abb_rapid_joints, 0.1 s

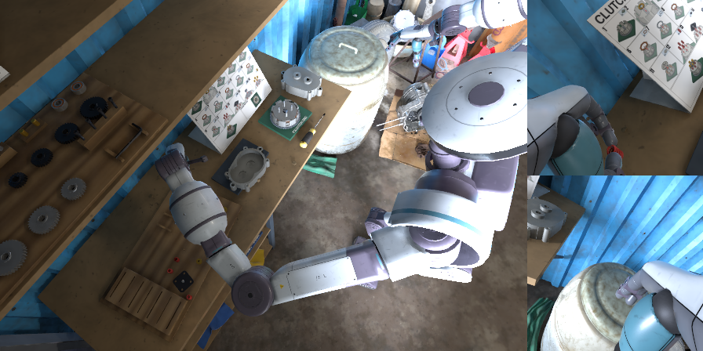R joints 62 140 -78 133 66 -11 48, 299 -653 151, 0 0 -100, 94 -35 0, 119, tips 21 -14 152, 30 130 154, 6 130 155. L joints 94 42 -59 80 73 -65 -6, 892 220 129, 1 1 -100, -79 61 0, 2, tips 24 -41 133, 27 -71 135, 9 -55 78. Torso joints 447. Base. Camera 324 556 1185, 23 -37 -90, -89 -44 -5
T_ROB_R: MoveAbsJ [62.2,139.6,-78.3,132.6,65.8,-11.1,48.1], vmax, fine, tool0;
T_ROB_R: g_MoveTo 119.0;
T_ROB_R: Set_thumb [21.3,-13.6,151.9];
T_ROB_R: Set_index [29.9,129.6,153.6];
T_ROB_R: Set_middle [5.8,130.3,154.5];
T_ROB_L: MoveAbsJ [93.7,41.7,-58.6,80.5,73.4,-65.0,-5.9], vmax, fine, tool0;
T_ROB_L: g_MoveTo 1.8;
T_ROB_L: Set_thumb [24.2,-41.2,132.9];
T_ROB_L: Set_index [27.4,-71.4,135.0];
T_ROB_L: Set_middle [8.9,-55.4,78.4];
Set_torso [447.2];
Set_base [0.0,0.0,0.0];

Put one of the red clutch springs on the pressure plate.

T_ROB_R: MoveAbsJ [62.1,139.8,-78.2,132.7,66.0,-10.9,48.0], vmax, fine, tool0;
T_ROB_R: Set_thumb [21.2,-13.5,151.9];
T_ROB_L: MoveAbsJ [94.1,40.8,-60.4,85.8,71.2,-65.3,0.8], vmax, fine, tool0;
T_ROB_L: g_MoveTo 0.0;
T_ROB_L: Set_thumb [25.0,-45.6,130.5];
T_ROB_L: Set_index [28.0,-66.8,132.6];
T_ROB_L: Set_middle [8.9,-55.4,78.3];
Set_torso [446.2];
Set_base [0.1,0.2,0.0];
